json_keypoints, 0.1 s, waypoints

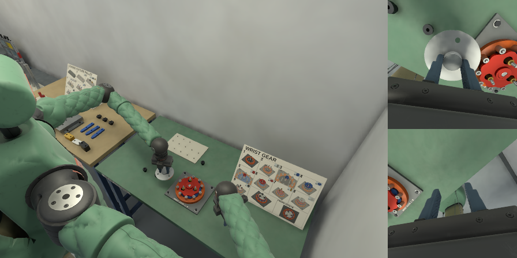R 529 -398 182, 0 0 -100, -33 -94 0, 48. L 527 40 119, 0 1 -100, 56 -83 -1, 35. Base. Camera 122 -678 1159, 50 55 -67, 73 -69 -3
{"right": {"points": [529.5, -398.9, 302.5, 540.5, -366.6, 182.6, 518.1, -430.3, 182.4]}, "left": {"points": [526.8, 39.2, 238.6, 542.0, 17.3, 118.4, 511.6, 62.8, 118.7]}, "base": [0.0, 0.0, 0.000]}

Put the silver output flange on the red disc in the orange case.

{"right": {"points": [529.1, -398.6, 301.9, 540.2, -366.6, 182.0, 518.8, -430.7, 181.9]}, "left": {"points": [556.1, -31.5, 249.1, 562.8, -38.6, 129.0, 550.4, -22.7, 129.1]}, "base": [-0.1, 0.0, 0.000]}
